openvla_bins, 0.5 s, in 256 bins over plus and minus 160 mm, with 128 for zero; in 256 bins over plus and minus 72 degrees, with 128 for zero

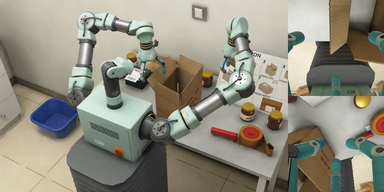R 407 -133 1732, 3 69 72, 6 72 -69, 40, tips 0 -28 146, 25 14 147, -24 14 147. L 30 -115 1791, 11 76 64, 99 -9 -7, 116, tips 0 67 146, 56 -33 146, -57 -33 146. Base. Camera 1380, -7 -75 -65

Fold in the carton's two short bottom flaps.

77 93 171 135 139 139 73 128 128 128 128 128 128 128 128 128 145 148 91 121 61 55 183 128 126 128 125 130 128 131 130 129 128 128 128
